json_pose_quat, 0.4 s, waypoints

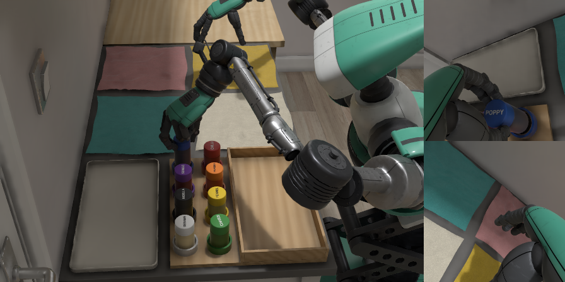R 498 -283 161, 0 0 -100, 100 0 0, 96, tips 15 -12 123, 21 106 124, 4 106 125, -13 107 122, -28 104 102. L 610 62 106, 0 0 -100, -91 -41 0, 30, tips 15 -24 124, 24 -69 125, 6 -69 125, -10 -42 56, -22 -42 51. Base. Camera 617 1008 863, -6 -78 -63, -100 7 1
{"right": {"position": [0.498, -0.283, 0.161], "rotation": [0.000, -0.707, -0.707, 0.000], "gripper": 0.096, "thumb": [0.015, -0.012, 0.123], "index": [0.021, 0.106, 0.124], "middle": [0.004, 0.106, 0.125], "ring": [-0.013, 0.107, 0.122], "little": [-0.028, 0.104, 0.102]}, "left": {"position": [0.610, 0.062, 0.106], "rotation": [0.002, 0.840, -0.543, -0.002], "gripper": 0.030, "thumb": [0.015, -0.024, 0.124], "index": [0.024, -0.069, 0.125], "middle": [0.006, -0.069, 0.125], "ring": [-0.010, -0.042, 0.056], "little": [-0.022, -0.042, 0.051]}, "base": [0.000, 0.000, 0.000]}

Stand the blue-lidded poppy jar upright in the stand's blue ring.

{"right": {"position": [0.497, -0.283, 0.161]}, "left": {"position": [0.610, 0.063, 0.095], "gripper": 0.015, "thumb": [0.017, -0.045, 0.118], "index": [0.022, -0.058, 0.122], "middle": [0.006, -0.059, 0.121], "ring": [-0.010, -0.041, 0.057], "little": [-0.021, -0.042, 0.051]}}
